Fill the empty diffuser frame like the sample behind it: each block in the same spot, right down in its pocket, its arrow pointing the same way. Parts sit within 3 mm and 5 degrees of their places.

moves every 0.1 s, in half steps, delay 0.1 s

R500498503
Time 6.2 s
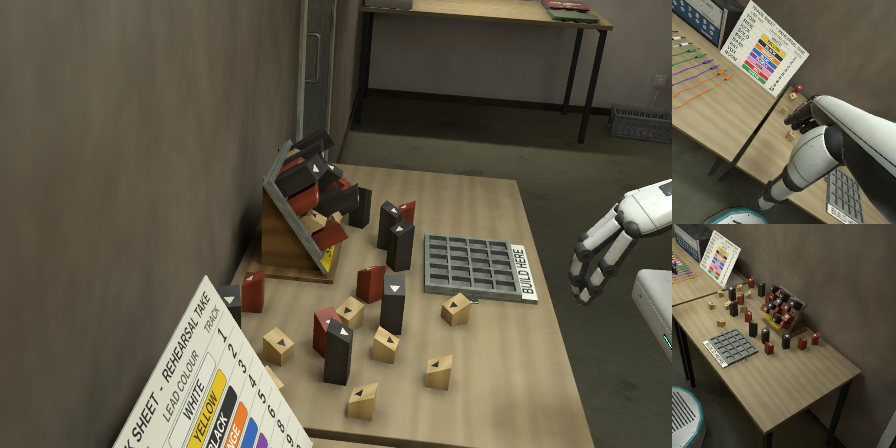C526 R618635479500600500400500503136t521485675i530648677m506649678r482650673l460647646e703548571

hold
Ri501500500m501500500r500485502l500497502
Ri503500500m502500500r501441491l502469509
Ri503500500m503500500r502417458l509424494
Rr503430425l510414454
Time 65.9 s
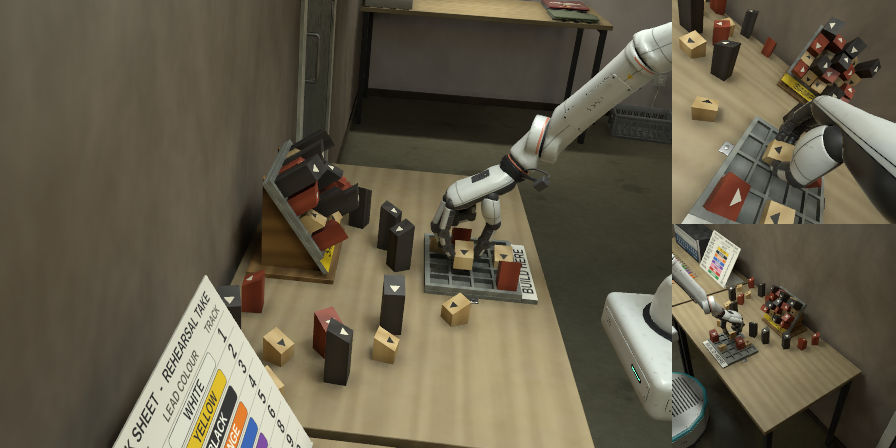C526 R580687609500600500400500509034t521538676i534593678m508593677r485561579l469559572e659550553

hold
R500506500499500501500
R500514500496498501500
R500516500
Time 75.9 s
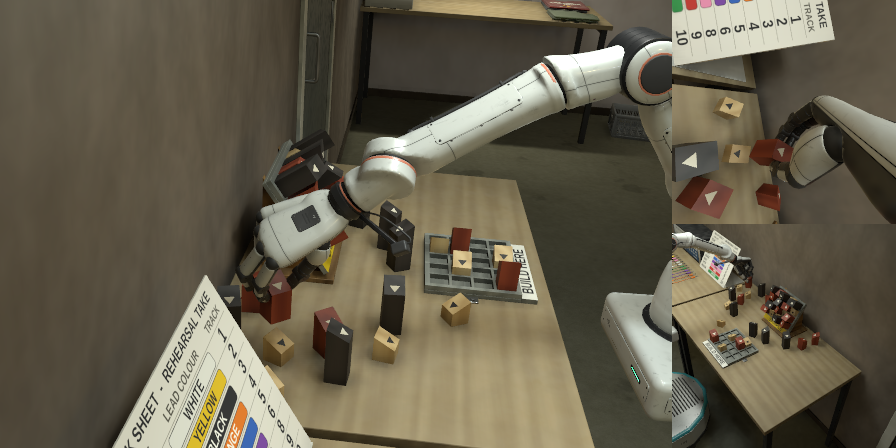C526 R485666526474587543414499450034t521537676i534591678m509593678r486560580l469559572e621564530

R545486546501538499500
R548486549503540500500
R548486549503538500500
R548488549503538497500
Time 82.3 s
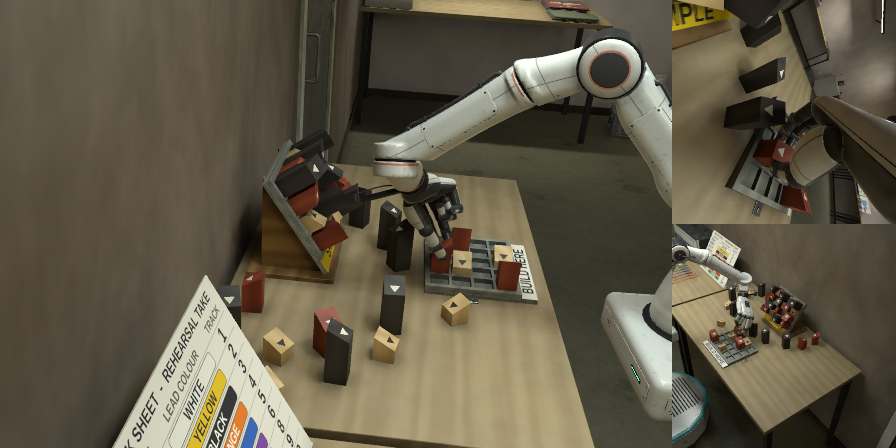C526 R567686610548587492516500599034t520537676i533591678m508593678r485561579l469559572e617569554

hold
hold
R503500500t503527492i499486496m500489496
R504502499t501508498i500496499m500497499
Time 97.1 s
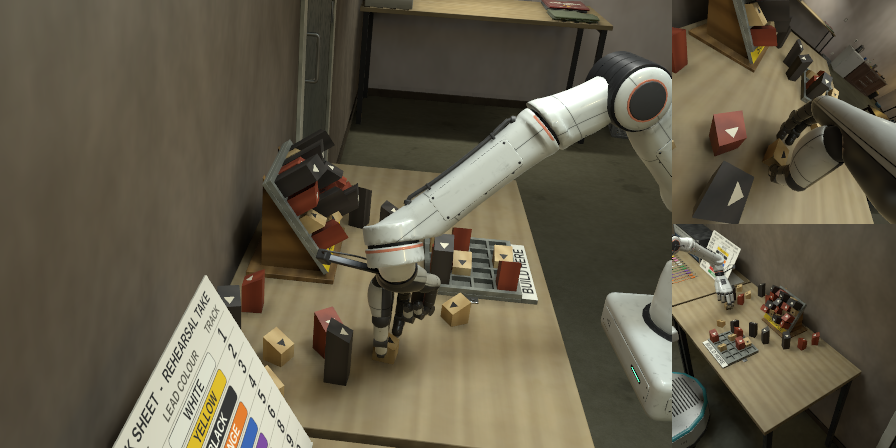C526 R535695533500600500529500596049t521530676i533600678m509601678r486557594l469555584e614571521

Ri500494500
Rt500504500i500494500m500495500
Rt500504500i500494500m500495500
Rt500499500i500499500
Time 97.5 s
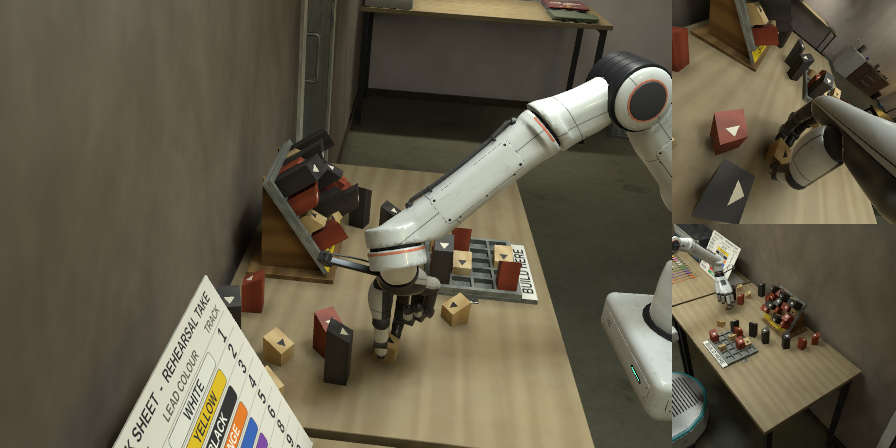C526 R535696533499600500528500596039t521534677i534593678m509595678r486557594l469555584e614571520

Rt500499500m500495500
Rt501509498i499495498m500498499r500500499
Rt502524495i499487497m499492497r500501496l501501497
R503496500t503537489i498482494m499487494r500500496l501501496
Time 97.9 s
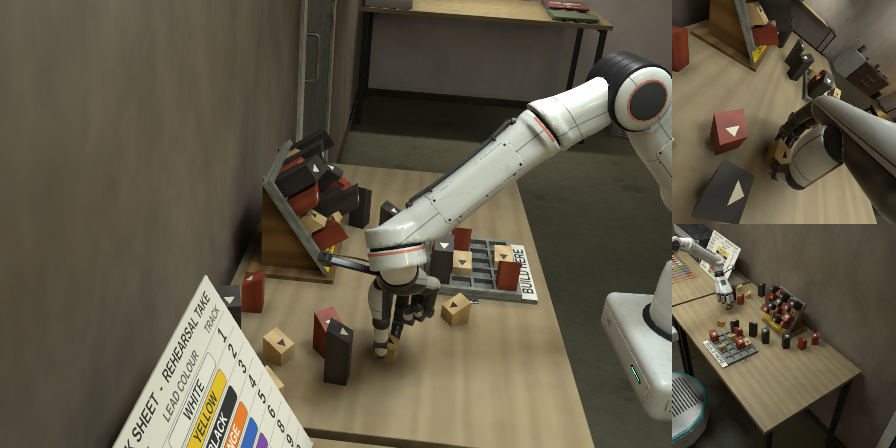C526 R535696533499600500528500596036t521534676i533591678m509592678r486557593l469555584e614571521

R506482503t503538488i497480494m499484493r500500496
R514468509i497479493m499483493r500500496l501501496
R541460527500498500500t504537488r500500496
R566460545500496500500r500501496l501501497
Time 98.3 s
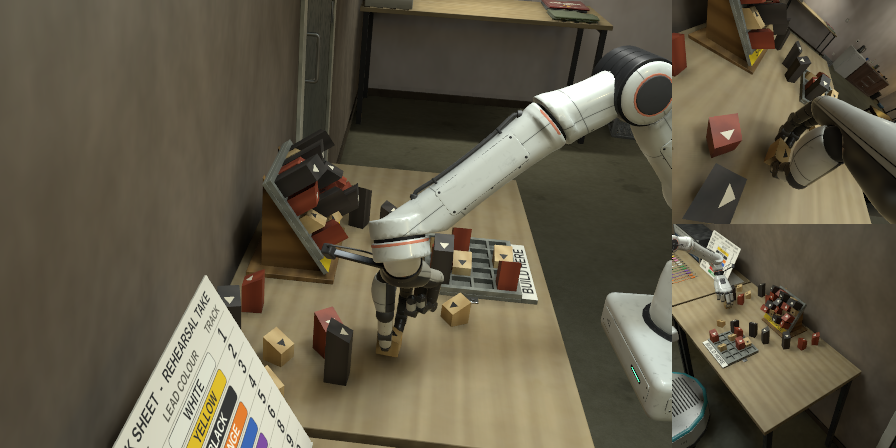C526 R537691534499600500528501596034t521536676i534591678m509592677r486557588l470557579e616569521

R581462558500496500500r500501496l500501497
R584468564500496500500
R585472568501496499500t505537488r499501496l500501497
R584472573501496499500
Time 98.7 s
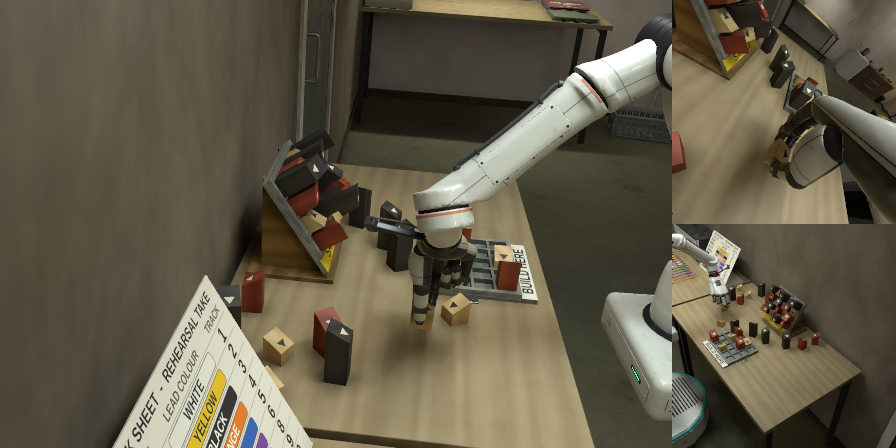C526 R553684547498600499524501597033t521536676i534591678m509592677r486558583l470558575e631558527

R578474578501496499500r499501497l500501497
R573476579501496499500
R569476583503496497500r500502499
R566476589503496497500
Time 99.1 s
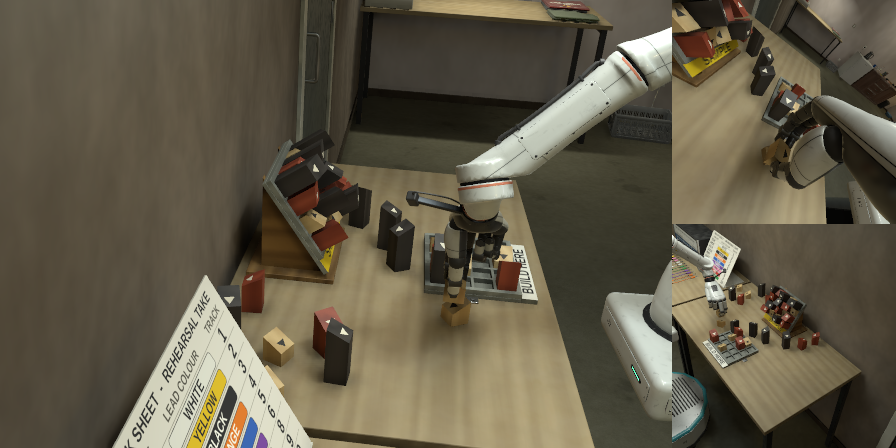C526 R568679561498600498521502598033t521536676i534591678m509592677r486559580l469559573e649551534

R560478591503496497500
R556480596501496499500
R550480598503496500500
R547480601504496499500
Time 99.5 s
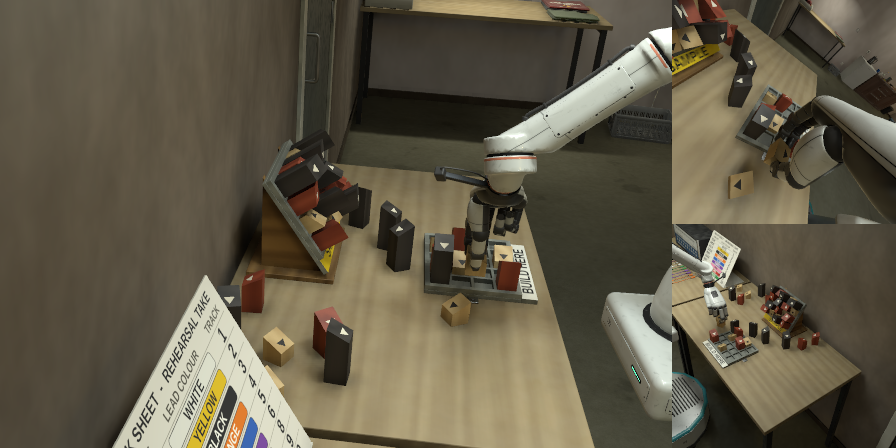C526 R582674584499600498516503599033t521536676i534591678m509592677r486560580l469559572e663548537

R540482602504496499500
R534484605504496499500
R528484607504496499500
R523486607
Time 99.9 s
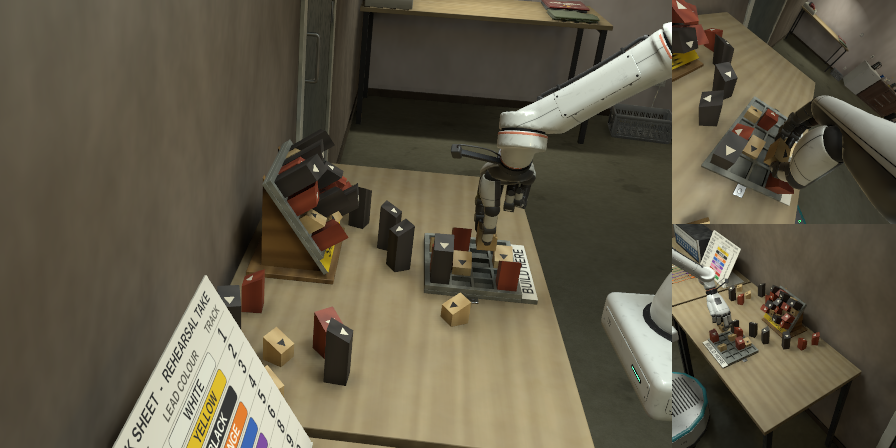C526 R589671603499600498513502599033t521536676i534591678m509592677r486560580l469559572e669547537

R517490604504498499500
R513494597506496500500
R509500574
R504504543
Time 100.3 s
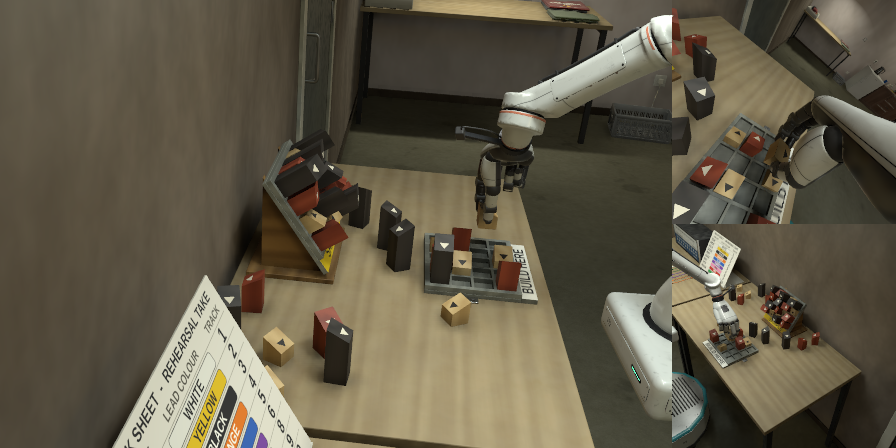C526 R593670626499600498510502599033t521536676i534591678m509592677r486560580l469559572e665548541

R501504518
R500500506503500500500
hold
R500498500
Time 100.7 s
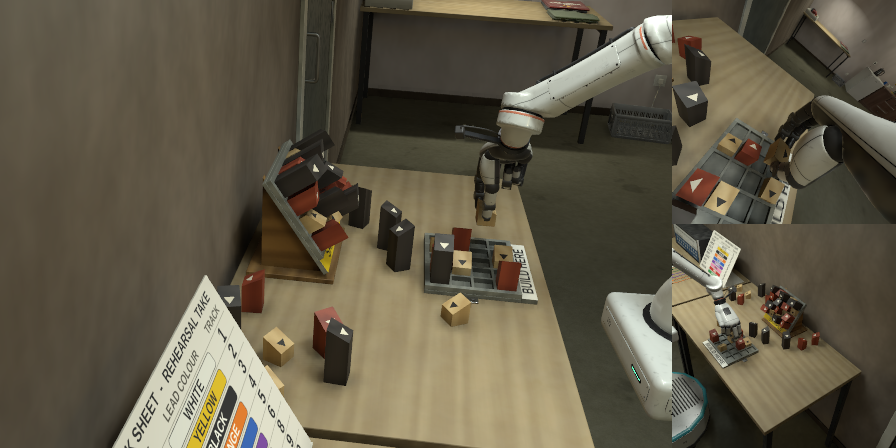C526 R593671631499600499509501600033t521536676i534591678m509592677r486560580l469559572e663548544

hold
hold
hold
hold
